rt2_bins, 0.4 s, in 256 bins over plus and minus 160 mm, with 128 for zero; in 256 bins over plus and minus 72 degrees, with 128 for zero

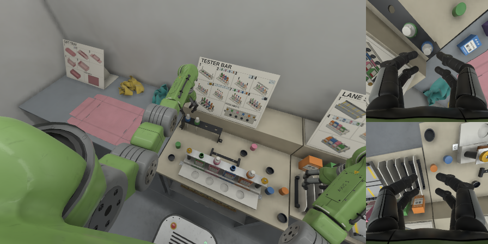R 466 -389 195, 0 0 -100, 14 99 0, 37, tips 18 -26 147, 18 26 147, -18 26 146, -18 -26 147. L 664 250 171, 0 -1 -100, -70 72 -1, 37, tips 18 26 147, 18 -26 147, -18 -26 146, -18 26 146. Base. Camera 103 29 849, 55 24 -80, 40 -92 0

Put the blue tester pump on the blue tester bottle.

0 128 128 128 128 128 128 180 128 128 128 128 128 128 128 128 128 128 128 128 127 128 95 129 128 129 180 128 128 128 128 128 128 128 128 128 128 128 128 128 128 128
